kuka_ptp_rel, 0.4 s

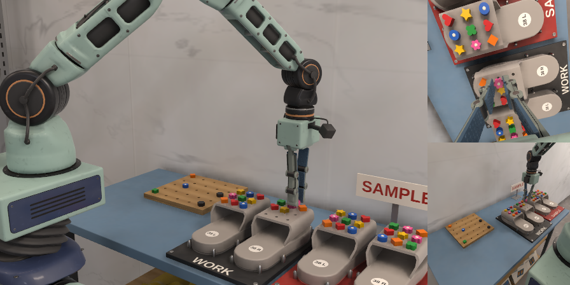R joints 52 45 19 90 -18 49 63, 453 -349 136, -1 0 -100, -100 0 1, 20. Torso joints 417. Base. Camera -497 -849 536, 76 60 -25, 61 -79 -1

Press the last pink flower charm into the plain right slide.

PTP_REL {A1 -0.25, A2 0.96, A3 -0.41, A4 -0.03, A5 -0.19, A6 -0.95, A7 0.09}
GRIP(9.7)
